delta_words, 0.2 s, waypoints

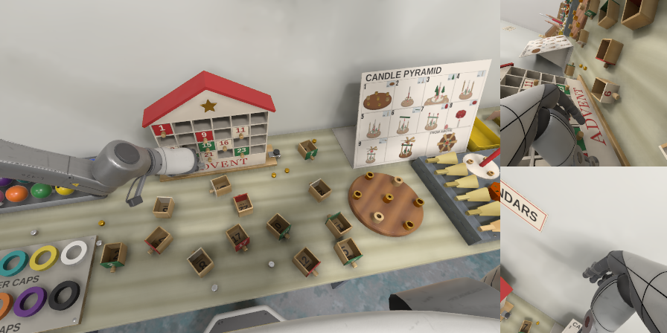R 224 78 500, 0 100 0, -18 0 98, 104, tips 9 -10 133, 25 112 135, 7 113 135, -11 113 131. L -185 575 427, -11 83 55, -98 0 -20, 35, tips 13 -15 134, 17 -85 135, 7 -47 80, -11 -44 71. Base. Camera 658, 0 80 60, 100 0 0

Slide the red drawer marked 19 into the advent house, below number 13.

R right 0 L up 1 away 2 tipaway 0 close 1t500500500i500500500m500500500r500500500 B500500500
